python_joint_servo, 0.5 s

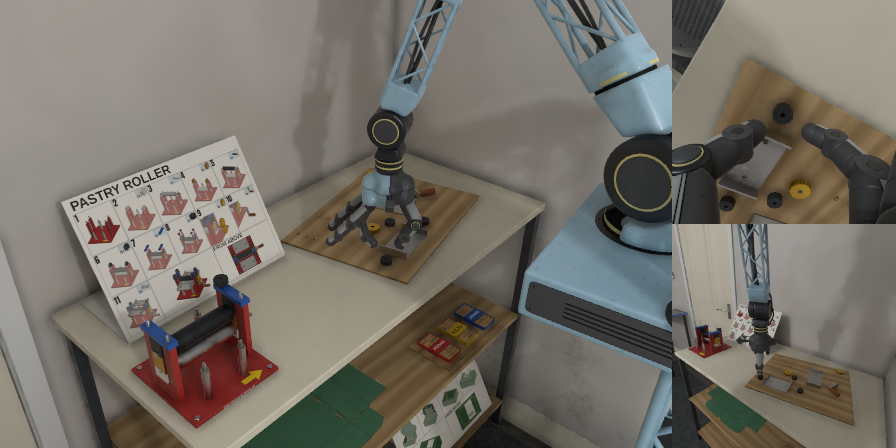R joints 13 38 12 126 -23 19 -13, 570 -21 924, -1 0 -100, 85 53 0, 36, tips 0 -31 175, 30 122 159, 0 28 178, -30 125 157. Torso joints 614. Camera -66 1014 1707, 51 -68 -52, -80 -60 -1
arm.servo_j([0.221, 0.661, 0.207, 2.197, -0.400, 0.324, -0.228])
arm.gripper.move(0.036)
arm.move_thumb(0.000, -0.031, 0.175)
arm.move_index(0.030, 0.122, 0.159)
arm.move_middle(0.000, 0.028, 0.178)
arm.move_ring(-0.030, 0.125, 0.157)
torso.move(0.614)

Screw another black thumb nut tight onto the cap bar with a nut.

arm.servo_j([0.199, 0.678, 0.184, 2.199, -0.409, 0.295, -0.212])
arm.move_thumb(0.000, -0.031, 0.176)
arm.move_index(0.030, 0.125, 0.156)
